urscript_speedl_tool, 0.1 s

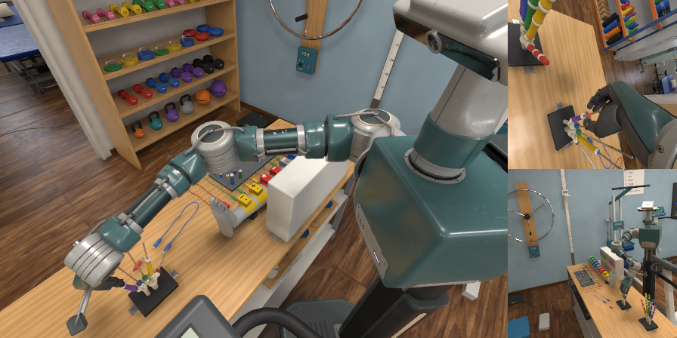R -352 641 269, 20 95 25, -98 19 7, 19, tips 15 29 124, 21 64 125, 4 64 125, -13 65 121, -27 66 109. Base. Camera 1577, 0 68 73, 100 1 0

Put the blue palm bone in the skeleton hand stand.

speedl(in_tool([-0.030, 0.012, -0.158, -0.05, 0.05, 0.10]), a=5)
rq_move(197)
set_thumb([0.000, 0.000, 0.000])
set_index([0.000, 0.000, 0.000])
set_middle([0.000, 0.000, 0.000])
set_ring([0.000, 0.000, 0.000])
set_little([0.000, 0.000, 0.000])
set_base([0.000, 0.000, 0.00])
